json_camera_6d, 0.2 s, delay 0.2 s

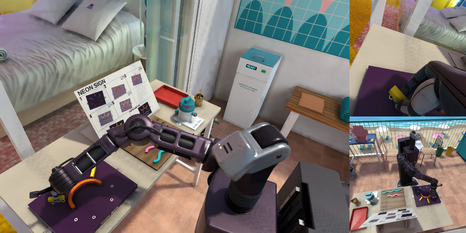R -427 285 791, -24 85 47, -49 -52 70, 7, tips 15 23 105, 17 44 105, 5 41 101, -7 27 56, -16 28 52. Base. Camera 812, 8 -77 -64
{"arm": {"position": [-0.427, 0.285, 0.791], "rotation": [-0.837, 0.059, -0.544, -0.490, -0.522, 0.698], "gripper": 0.007, "thumb": [0.015, 0.023, 0.105], "index": [0.017, 0.044, 0.105], "middle": [0.005, 0.041, 0.101], "ring": [-0.007, 0.027, 0.056], "little": [-0.016, 0.028, 0.052]}, "base": [0.000, 0.000, 0.000]}

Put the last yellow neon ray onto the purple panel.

{"arm": {"position": [-0.427, 0.287, 0.793], "rotation": [-0.810, 0.064, -0.583, -0.523, -0.528, 0.669], "gripper": 0.000, "thumb": [0.015, 0.037, 0.101], "index": [0.017, 0.039, 0.103], "middle": [0.004, 0.034, 0.097], "ring": [-0.008, 0.027, 0.057], "little": [-0.016, 0.028, 0.052]}, "base": [0.000, 0.000, 0.000]}
